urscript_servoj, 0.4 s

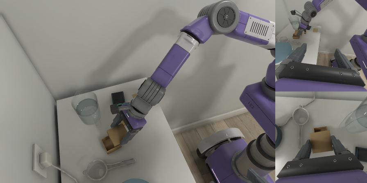R joints 12 56 19 77 107 -28 35, 687 -163 70, 57 4 -82, 21 -97 10, 67. L joints 12 30 -6 97 47 75 47, 466 134 231, 2 -90 -43, -100 1 -6, 94. Torso joints 250. Camera 696 192 736, -15 -61 -78, -95 30 -4
servoj([0.2043, 0.9857, 0.3373, 1.3382, 1.8680, -0.4873, 0.6044]) # right
rq_move(73) # right
servoj([0.2155, 0.5251, -0.1059, 1.6911, 0.8195, 1.3157, 0.8217]) # left
rq_move(0) # left
set_torso([0.250])

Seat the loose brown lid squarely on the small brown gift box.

servoj([0.1967, 1.1080, 0.3778, 1.1538, 1.9167, -0.5475, 0.5038]) # right
rq_move(77) # right
servoj([0.2154, 0.5242, -0.1058, 1.6923, 0.8196, 1.3153, 0.8213]) # left
